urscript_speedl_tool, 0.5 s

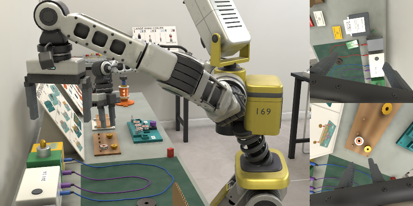R -182 479 1388, 8 98 -18, 67 8 74, 34. L -206 252 796, 0 100 0, -98 0 18, 110. Base. Camera 1413, 0 28 96, 100 1 0

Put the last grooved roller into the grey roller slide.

speedl(in_tool([0.043, -0.007, -0.019, -0.12, 0.28, 0.08]), a=5) # right
rq_move(176) # right
speedl(in_tool([0.000, 0.000, 0.000, 0.00, 0.00, 0.00]), a=5) # left
rq_move(0) # left
set_base([0.000, 0.000, 0.000])
